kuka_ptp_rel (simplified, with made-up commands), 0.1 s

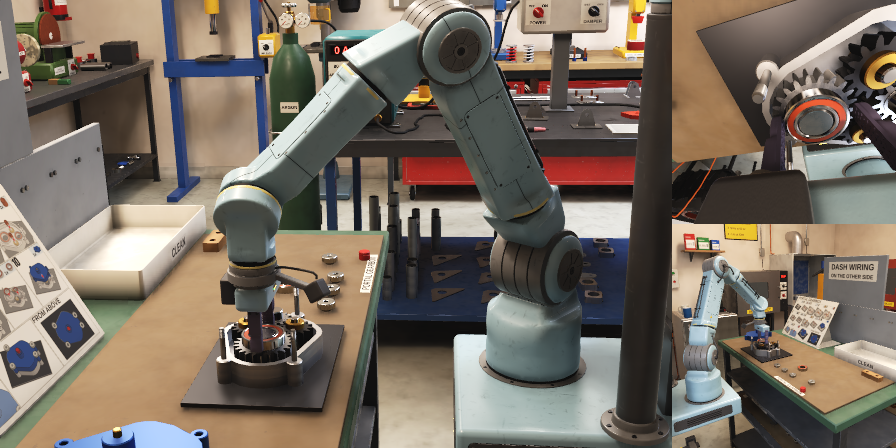R joints -51 26 -28 112 3 53 -1, 454 220 79, 1 0 -100, 0 -100 0, 68. Torso joints 468. Base. Camera 203 1221 563, 13 -95 -30, -99 -13 -3

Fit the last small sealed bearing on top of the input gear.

PTP_REL {A1 -0.33, A2 -0.81, A3 -0.31, A4 -0.73, A5 -1.22, A6 1.70, A7 0.18}
